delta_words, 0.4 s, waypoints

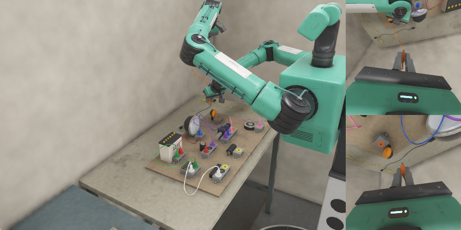R 165 707 1533, -25 80 55, -91 0 -41, 11. L 134 393 1489, -16 95 27, -86 0 -50, 11. Base. Camera 1740, -3 46 89, 100 6 0

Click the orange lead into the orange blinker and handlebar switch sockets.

R right 64 up 1 away 24 tipaway 1 ccw 17 tipleft 1 close 11 L right 13 down 78 away 16 tipaway 4 ccw 4 tipleft 2 close 11 B500500500
